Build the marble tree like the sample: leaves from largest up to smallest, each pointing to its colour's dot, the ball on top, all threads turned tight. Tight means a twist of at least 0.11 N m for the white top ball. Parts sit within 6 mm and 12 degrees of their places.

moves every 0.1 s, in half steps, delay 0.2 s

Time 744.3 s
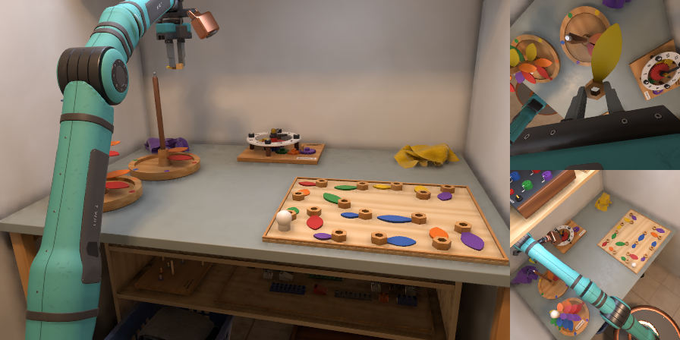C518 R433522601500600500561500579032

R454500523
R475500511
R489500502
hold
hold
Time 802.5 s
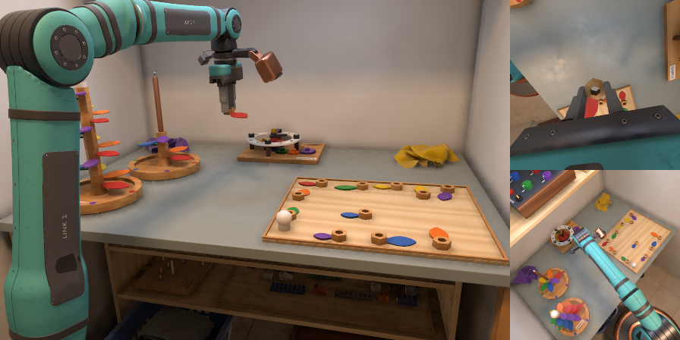C518 R477550551501600500539499592032

R391428605500454502500
R391432605502456502500
R389434607502458502500
R389436607502462502500
R388440609502464502500
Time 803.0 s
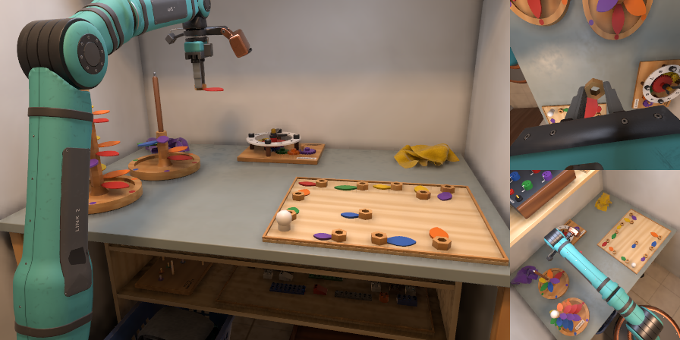C518 R455535573501600500507500600032

R390444609502468502500
R394454604500472500500
R402464595500476500500
R420480577500482500500
R440492559502488502500
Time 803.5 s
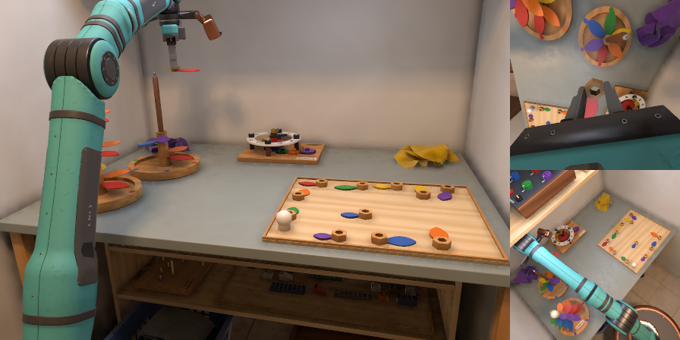C518 R432523596500600501482499598032

R463500537
R479502520
R490500508
hold
hold
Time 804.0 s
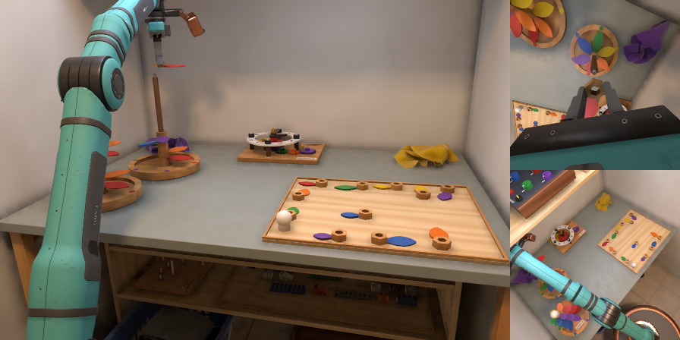C518 R420521608500600501473499596032

hold
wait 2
R503498497
R505498495
hold
hold
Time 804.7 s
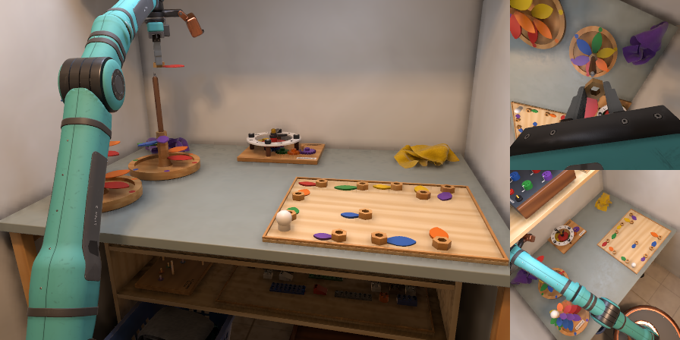C518 R419521609499600501474499596032

hold
R500498498
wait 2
R481506492498500500500
R466516488498500498500
R464528488
R479536491
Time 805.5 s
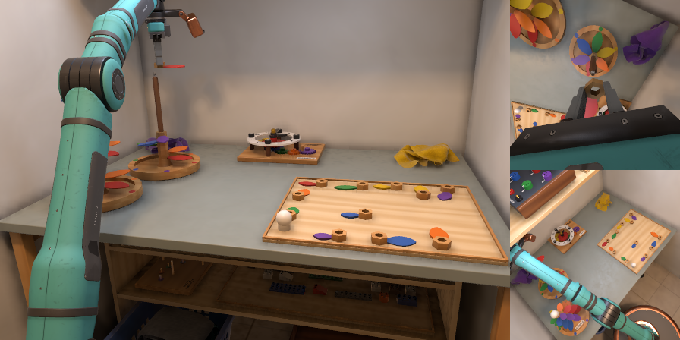C518 R419522608499600501474499596032

R495538495
R500540498
R501542496
R501542496499500504500
R501546496494500519500
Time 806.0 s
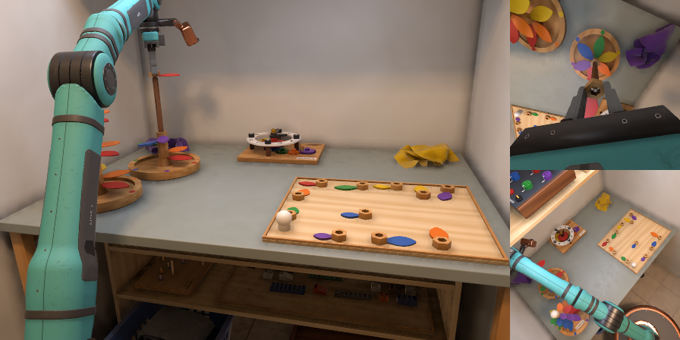C518 R415529607501600500474500596032

R499548496490500537500
R501548496485500552500
R501546496483500558500
R499548496483500560500
R499556496483500558500
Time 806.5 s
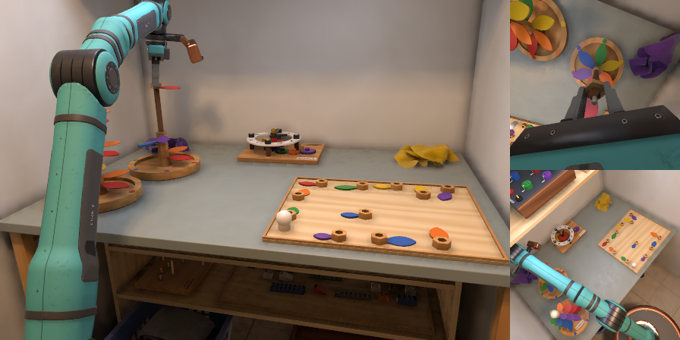C518 R414539607485599496473500596032

R499574496485500558500
R498594498486500556500
R500620498489500541500
R500634498
R501618496
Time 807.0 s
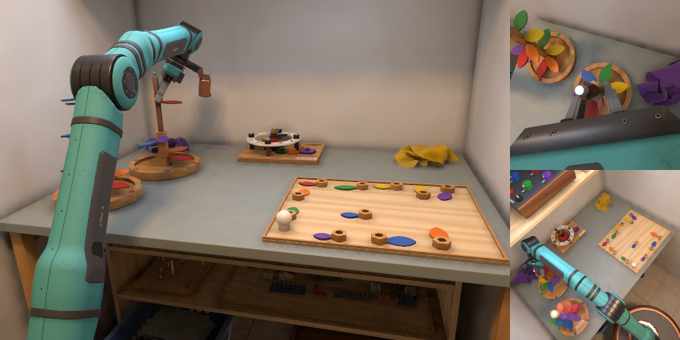C518 R414553607446583485473500596032

R499584496
R501546496
R501520496500500500510
R500506498
hold
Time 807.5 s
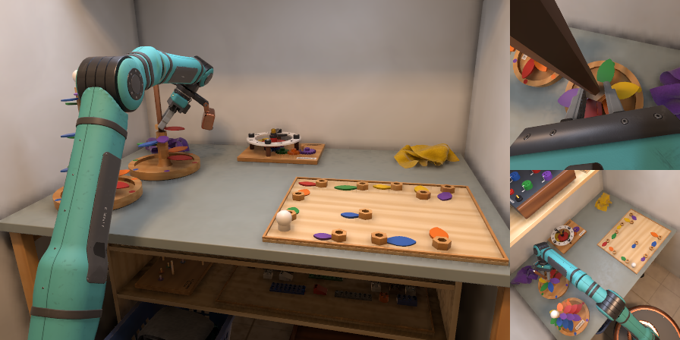C518 R414575607438577483473500596032

hold
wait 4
R498498498
hold
hold
R516478503
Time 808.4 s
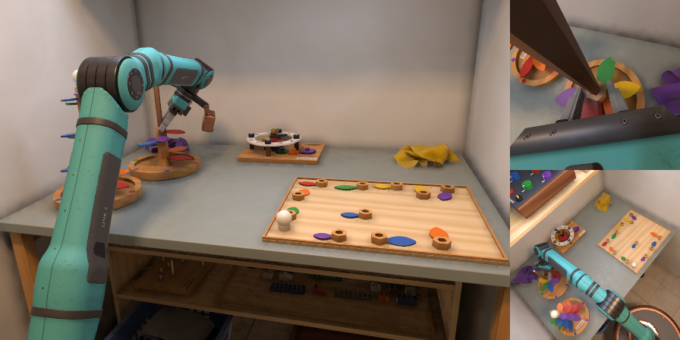C518 R414576607438577483473500596042

R536462504
R568454486500500498500
R593462459501498496500
R614474428503496495500
R623488406504494493500
R628500393504492491500
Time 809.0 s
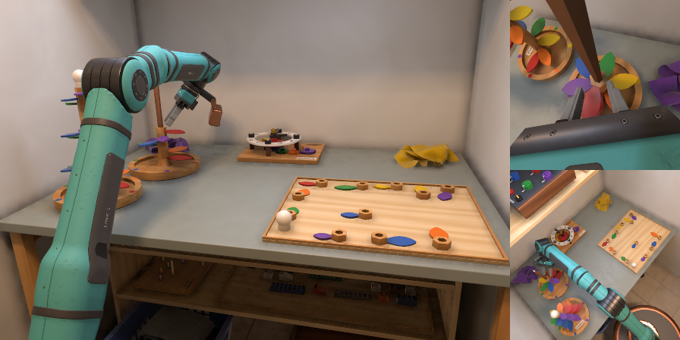C518 R423570606439577483473500596042

R629506387503492488500
R627510384503492486500
R628512382503490484500
R626512382503490484500
R624514381505488485500
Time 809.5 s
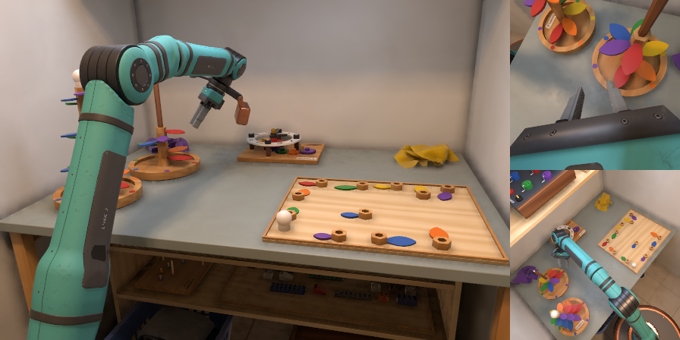C518 R449570585444581482469500595042

R624514381506488483500
R624516381506488483500
R624516381506488483500
R624518381506488483500
R624518381508486481500
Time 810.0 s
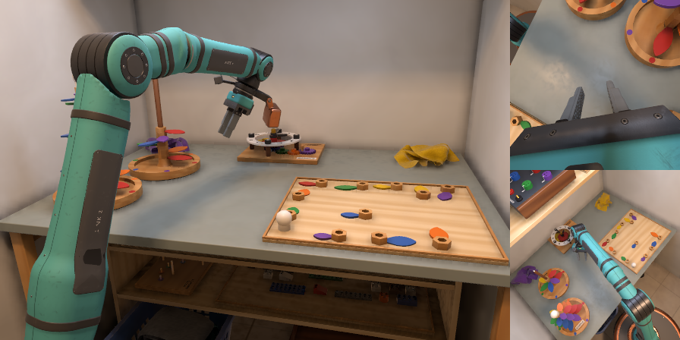C518 R475573561454587482462499592042

R624518381508486481500
R624518381508486481500
R623518383508486481500
R623520383508488481500
R621520383508486481500
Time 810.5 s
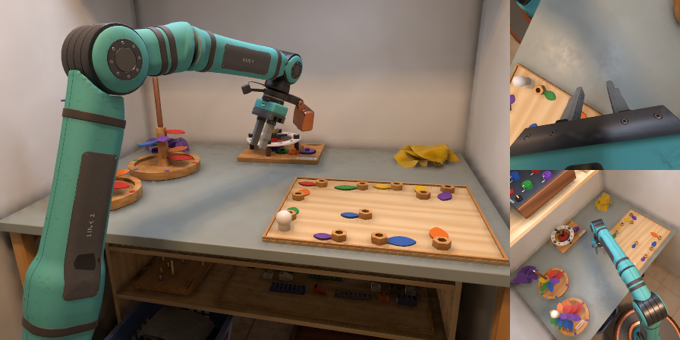C518 R502577537466593483454499589042

R622522381508488483500
R622520381508486483500
R622520381510488484500
R621522383510488484500
R621522383510488484500
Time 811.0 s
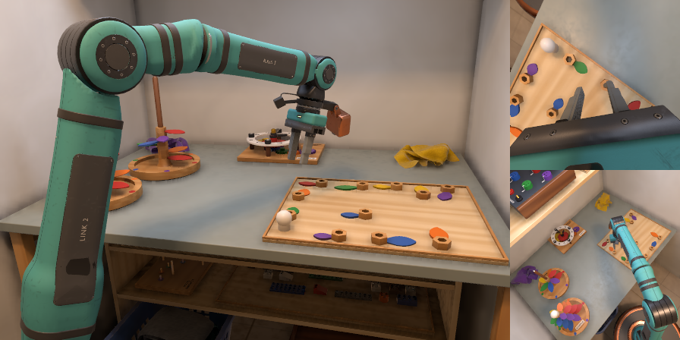C518 R527582513478597487446499584042

R623524383510488484500
R621524383509488486500
R621526383509490486500
R621526383507490487500
R621526383507490487500
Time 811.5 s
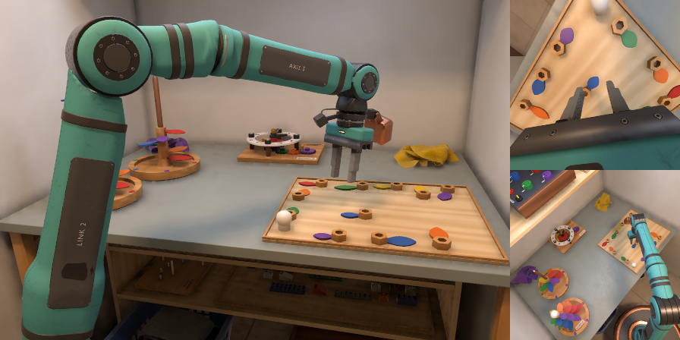C518 R553587489489599493439499579042

R619528383506490489500
R617532384506492489500
R610534391506494491500
R599534401506494493500
R580532421503496495500
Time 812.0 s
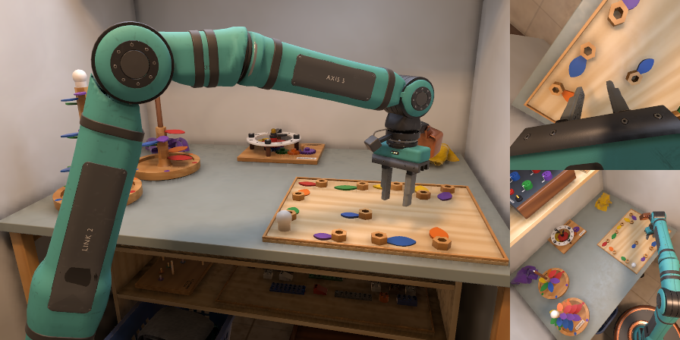C518 R578593465497600498434499575042

R558530441
R534522464
R516514481
R506506491
hold
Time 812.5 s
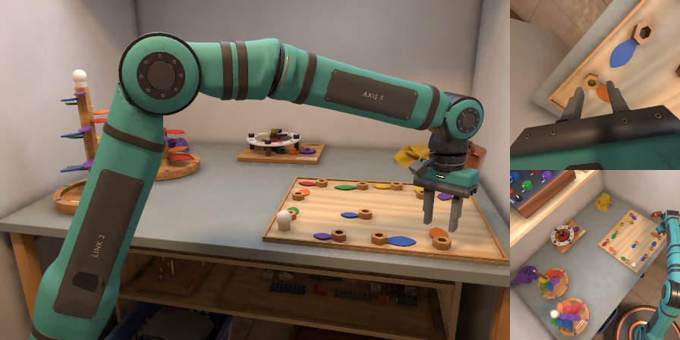C518 R594600449500600501432499573042

hold
hold
R498518502500498500500
R498538502500496500500
R498546502
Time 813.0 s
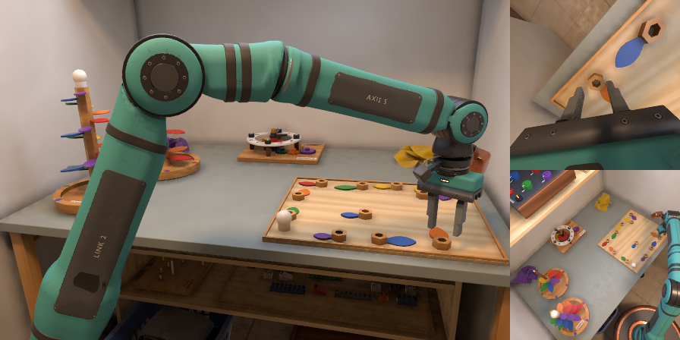C518 R595601448500600500432500573042

R498536500
R496518499
R496508499500500500488
hold
hold
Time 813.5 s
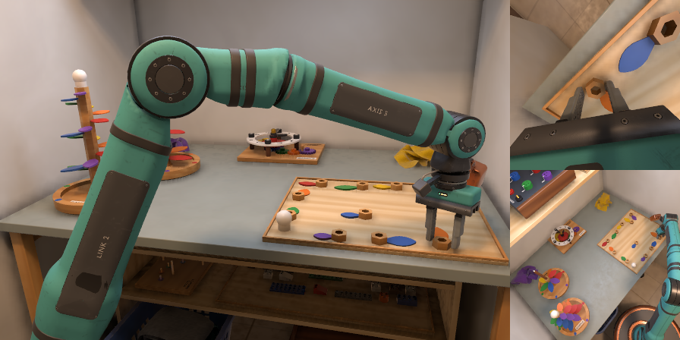C518 R595609448500600500431500572042

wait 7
R488476508
R478456518500500498500
R455430539
R434418557500502498500
R414412576500504500500
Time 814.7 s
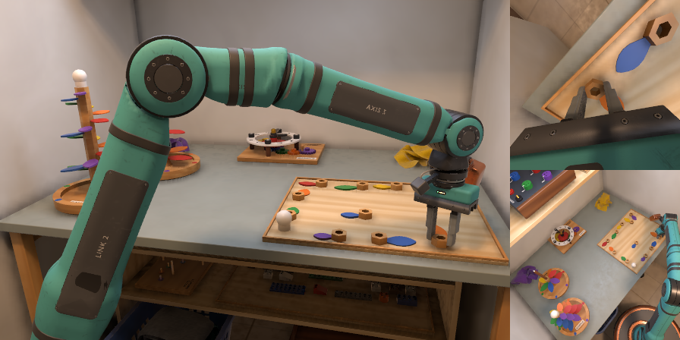C518 R594607450500600500431500572032

R401414587500506500500
R394418594500508500500
R389420597500508500500
R389424599502508500500
R386426600502508500500
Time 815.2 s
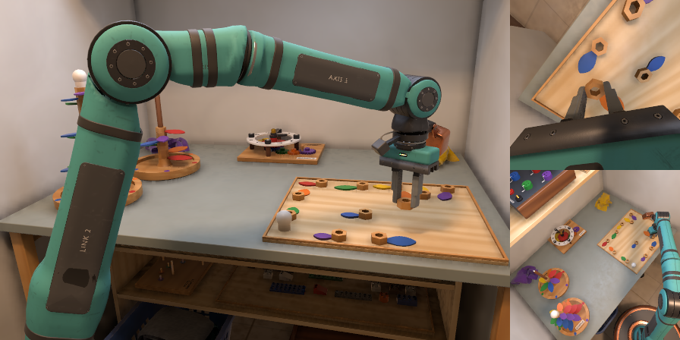C518 R577590465501600500433501574032

R386430600502510500500
R386432602500510502500
R386434602500510502500
R386434602502510502500
R384434602502510500500
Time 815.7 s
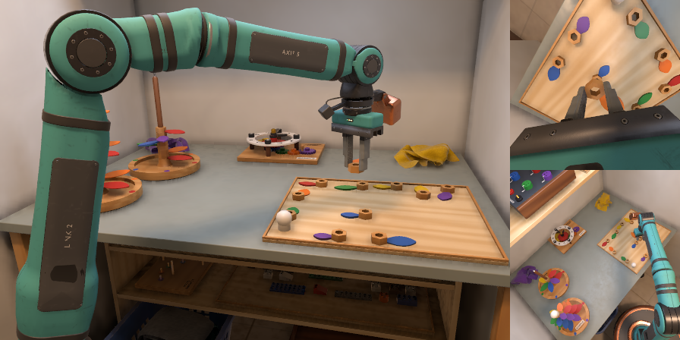C518 R554576486501600500438501578032

R383436604502512500500
R383436604502512500500
R383440606502512500500
R383440604502512500500
R383440604500512500500
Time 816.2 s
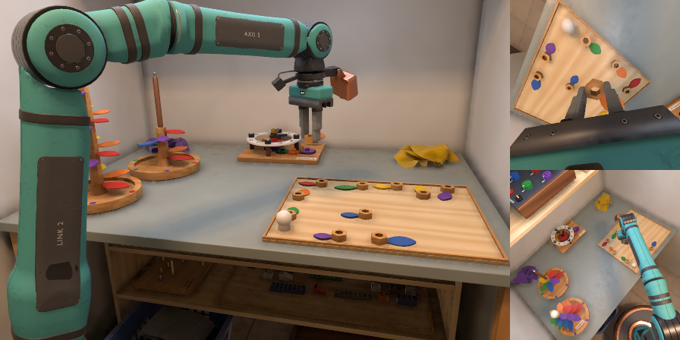C518 R530563507501600500444501583032

R383442606500512500500
R383444606500512502500
R383444606502512502500
R383444606502512502500
R381444605502512500500
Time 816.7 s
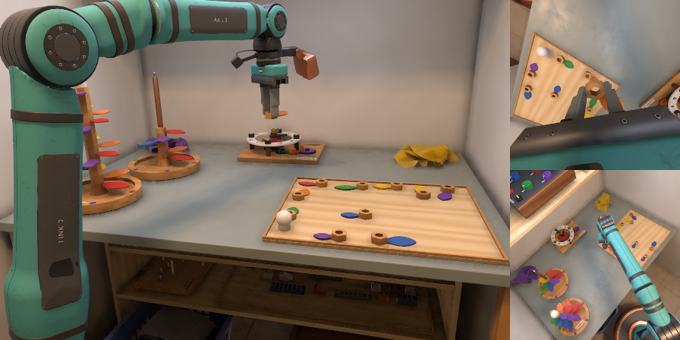C518 R506551529501600499451501587032

R381446607502510500500
R381448607502510500500
R381450607500510502500
R381450607500512502500
R381450607500512502500
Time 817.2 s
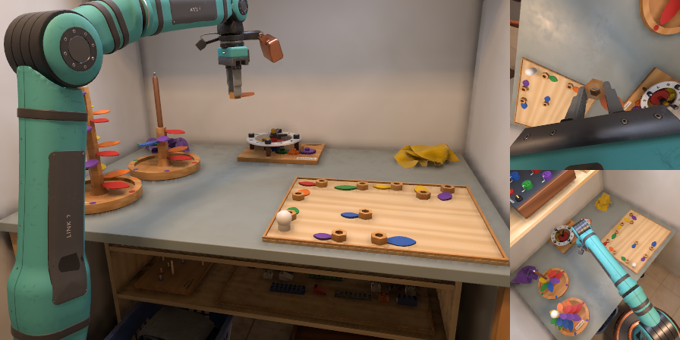C518 R482540551501600500459501591032

R381452607502510500500
R381454605502510500500
R381456605502508500500
R381458607500508500500
R378460609500508502500
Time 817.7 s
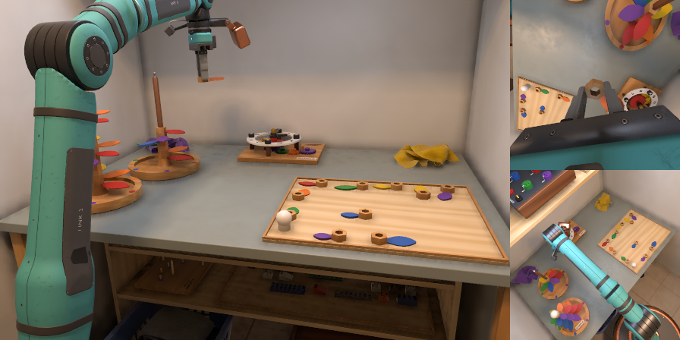C518 R457530574501600500466501594032

R379464607500508502500
R386470602
R396478592502506500500
R416488576
R437496556
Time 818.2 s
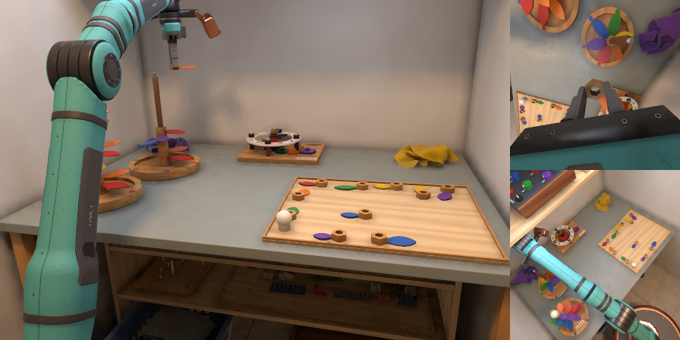C518 R433522596501600500471501596032

R462500535500502502500
R478500518
hold
hold
R500498498
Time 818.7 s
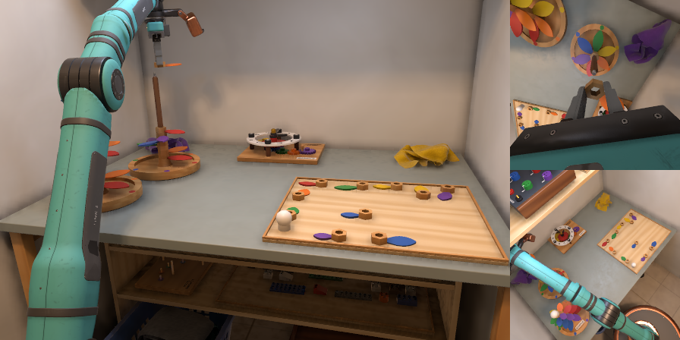C518 R419521608501600500474500596032

hold
hold
hold
R503498497
R505498495
hold
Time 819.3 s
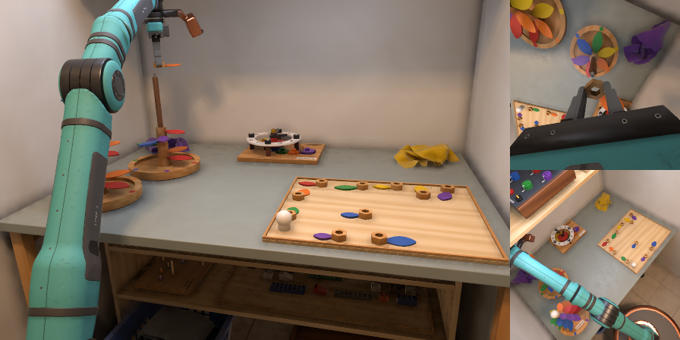C518 R419521609501600500474500596032

hold
hold
hold
R481506492
R468516487
R466528487
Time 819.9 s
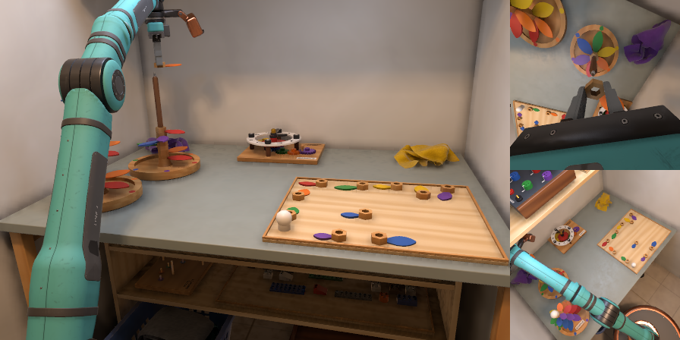C518 R419521608500600500474500596032

R479534491
R493538496
R500540498
R501540496
R501542496501500504500
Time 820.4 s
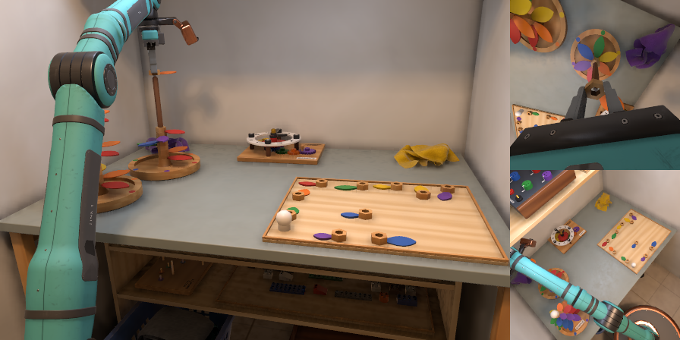C518 R415528607501600500474501596032

R501546496496500520500
R501548496490500537500
R501548496487500550500
R501548496483500558500
R499548496485500560500
